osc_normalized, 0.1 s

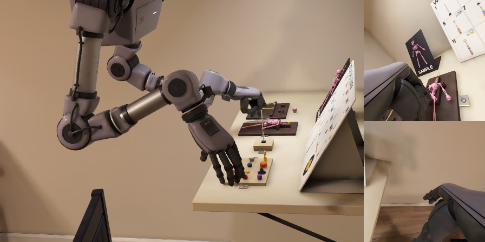R 326 -305 162, -8 23 -97, 84 -50 -19, 96, tips 15 -12 123, 26 105 124, 5 106 125, -16 106 122, -40 102 103. L 323 374 60, 30 16 -94, -82 -46 -34, 0, tips 21 -44 80, 20 -45 124, 5 -43 75, -11 -40 66, -27 -38 59. Base. Camera 628 -1578 724, -28 91 -32, 96 26 -11

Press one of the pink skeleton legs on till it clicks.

[0.000, 0.000, 0.000, 0.000, 0.000, 0.000, -1.00, 0.000, 0.000, 0.000, 0.000, 0.000, 0.000, 0.000, 0.000, 0.000, 0.000, 0.000, 0.000, 0.000, 0.000, 0.000, 0.025, 0.005, -0.014, 0.000, 0.000, 0.000, 1.00, 0.000, 0.000, 0.000, 0.000, 0.000, 0.000, 0.000, 0.000, 0.000, 0.000, 0.000, 0.000, 0.000, 0.000, 0.000, 0.000, 0.000, 0.000]
